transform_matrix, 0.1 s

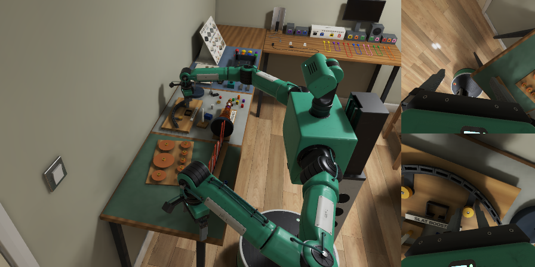R 675 -601 45, 0 -1 -100, 36 -93 1, 33. L 499 455 285, 0 0 -100, 55 -84 0, 110. Base. Camera 424 1045 1116, 8 -78 -62, -99 -10 1
right matrix: 0.932 0.363 0.001 0.675 0.363 -0.932 -0.007 -0.601 -0.001 0.007 -1.000 0.045; gripper: 0.033
left matrix: 0.836 0.549 -0.001 0.499 0.549 -0.836 0.000 0.455 -0.001 0.000 -1.000 0.285; gripper: 0.110
base: 0.000 0.000 0.000

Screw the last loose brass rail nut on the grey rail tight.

right matrix: 0.639 0.769 0.004 0.675 0.769 -0.639 -0.005 -0.601 -0.002 0.006 -1.000 0.046
left matrix: 0.836 0.549 -0.002 0.499 0.549 -0.836 0.000 0.455 -0.002 -0.001 -1.000 0.285
